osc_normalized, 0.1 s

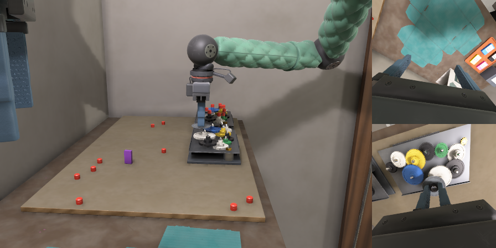R 324 -578 906, 0 -1 -100, 42 91 0, 20. L 739 -12 1094, 0 0 -100, 0 100 0, 110. Base. Camera 693 297 1153, -33 -91 -26, -94 34 0

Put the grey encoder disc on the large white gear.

[0.000, 0.033, 0.002, 0.000, 0.000, 0.000, 0.99, 0.000, 0.000, 0.000, 0.000, 0.000, 0.000, -1.00, 0.000, 0.000, 0.000]
